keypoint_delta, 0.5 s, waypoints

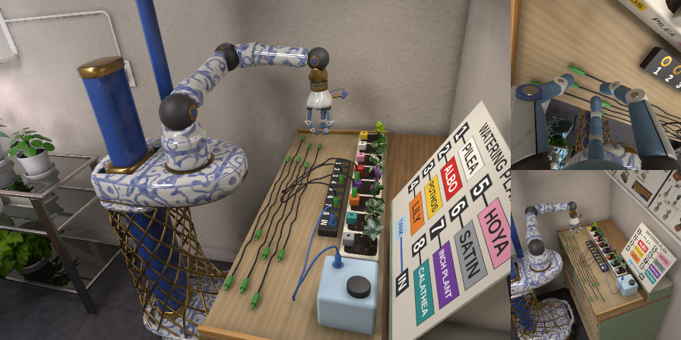R 172 557 1213, 0 100 -4, -33 -4 -94, 34, tips 0 -45 147, 13 8 147, -13 8 147. Base. Camera 661, -6 50 87, 99 11 0

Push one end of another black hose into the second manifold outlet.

R496535520502501506500501497t500500500i500500500m499500500 B500500500
